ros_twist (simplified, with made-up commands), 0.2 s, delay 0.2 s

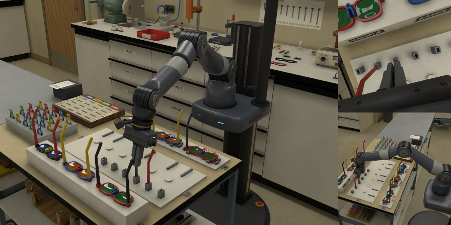R 739 124 82, 23 -1 -97, -1 -100 0, 4. Base. Camera 1452 892 730, -69 -60 -41, -66 75 1

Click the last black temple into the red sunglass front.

twist: {linear: {x: -0.003, y: -0.003, z: 0.087}, angular: {x: 0.00, y: 0.00, z: 0.00}}
gripper: {position: 0.000}
cmd_vel: {linear: {x: 0.000, y: 0.000}, angular: {z: 0.00}}
